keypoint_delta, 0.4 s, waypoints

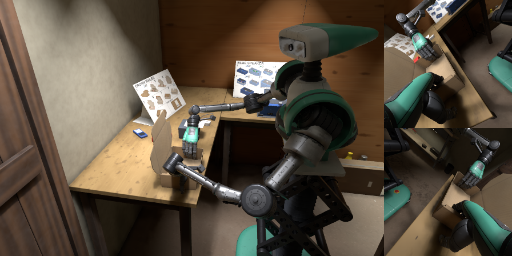R 1 743 1136, 0 100 0, -17 0 -99, 41, tips 15 19 124, 21 76 126, 4 74 125, -12 74 121, -27 78 109. L -46 743 875, -1 100 1, -17 0 -99, 43, tips 15 -18 124, 21 -77 126, 4 -75 125, -12 -75 122, -27 -78 109. Base. Camera 1572, -1 46 89, 100 1 0

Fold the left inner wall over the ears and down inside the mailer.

R497500491502500498502500506t500499500i500499500m500493498r499497500l500500500 L500500509501500502499500494t500499500i500501499m500509497r500500500l500501500 B500500500
